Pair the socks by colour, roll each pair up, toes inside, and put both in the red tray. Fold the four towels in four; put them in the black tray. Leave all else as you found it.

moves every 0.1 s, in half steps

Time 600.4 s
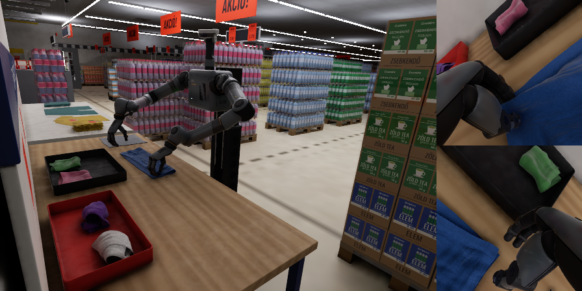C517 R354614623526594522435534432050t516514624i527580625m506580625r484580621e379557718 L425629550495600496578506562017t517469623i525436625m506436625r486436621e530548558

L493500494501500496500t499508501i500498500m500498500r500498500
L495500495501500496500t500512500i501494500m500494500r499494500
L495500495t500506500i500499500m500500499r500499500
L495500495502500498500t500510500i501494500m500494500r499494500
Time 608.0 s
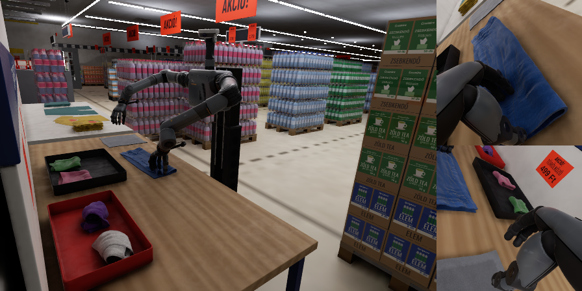C517 R334597680498598482488482402055t517511624i527582625m506582625r484583621e396520767 L428629559500600500565501424056t517490624i527418625m506418624r484417621e513531551

hold
Lt500498500i500501500r500505500
Lt501491500i500505500m500502500r501506500
Lt501485499i499508500m500504500
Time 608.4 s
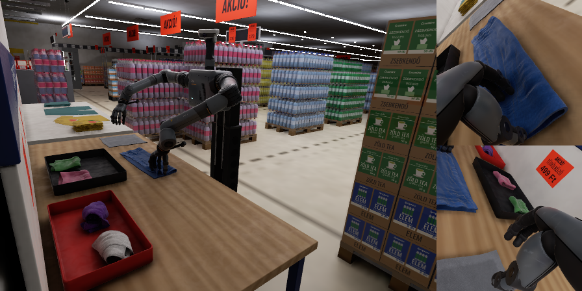C517 R334597680498598483488482402055t517511624i527582625m506582625r484583621e396520767 L428629559500600500565500424054t517488624i527418625m506418624r484420621e513531551

L502506498t501483498i499510499m500505499r500504500
Lt501486498i499510499m500506500r500505500
Li499508499m500506500r501507500
Lt500497499m500505500r501507500
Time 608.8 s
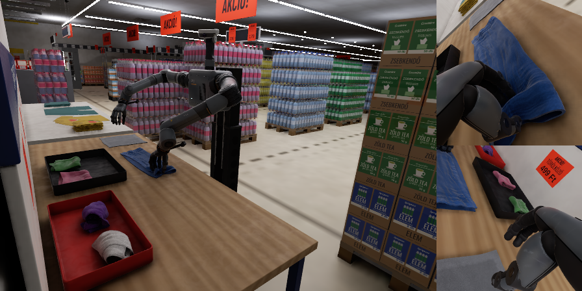C517 R334597680498598483488483402055t517511624i527582625m506582625r484583621e396520767 L428630559499600500565501424030t518472622i526427624m506424624r485426621e513531551

Lt499501501m500504500r501506500
Lt499502501m500503500r500505500
Lt499503501
Lt500501500i500503500m500503500r500503500
Lt500495499i500506500m500504500r500503500
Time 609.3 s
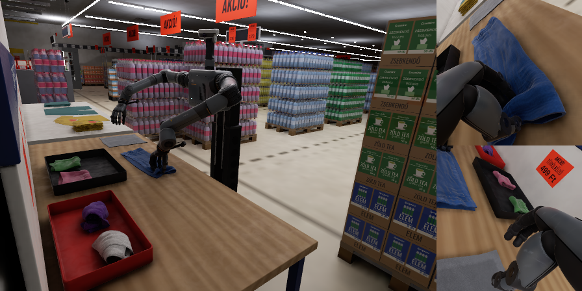C517 R334597680498598483488483402055t517511624i527582625m506582625r484583621e396520767 L428630559499600500565500424027t517473622i526429624m506429624r486432621e513531551

Lt501491498i499508499m500504500
Lt501490498i499508499m500504500
Lt501491498i499507498m500505499r500503500
Lt500493498i500506498
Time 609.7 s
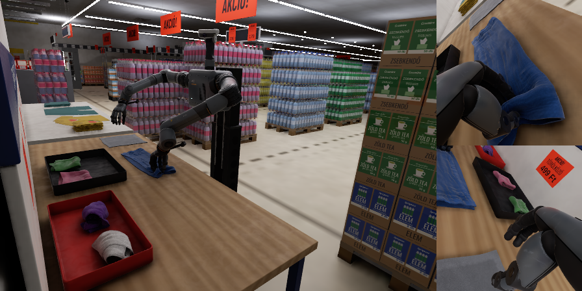C517 R334597680498598483488483402055t517511624i527582625m506582625r484583621e396520767 L428630559499600500565500424014t518465621i525435624m506433624r486435621e513531551

Lt500494499i500506499m500505500r500503500
Lm500504500
Lr500502500
Lt501494499i499507499m500505499r500503500
Lt501493498
Li499507498m500505499r500503500
Lt501492498i499508498m500505499r500503500
